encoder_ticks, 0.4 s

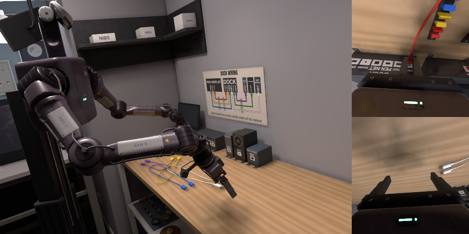R joints 32 30 -30 71 -53 -44 59, 628 -223 91, 42 13 -90, -30 95 -1, 110. L joints 17 40 -11 66 -36 -45 70, 579 491 51, 41 22 -88, -47 88 1, 12. Torso joints 910. Base. Camera 497 -1020 554, 0 98 -22, 99 -3 -15
2410,2385,1711,2858,1450,1553,2717,110,2238,2506,1926,2793,1635,1535,2847,12,910,0,0,2048

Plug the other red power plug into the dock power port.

2413,2383,1709,2853,1451,1553,2715,110,2299,2489,1914,2719,1630,1539,2817,0,910,0,0,2048
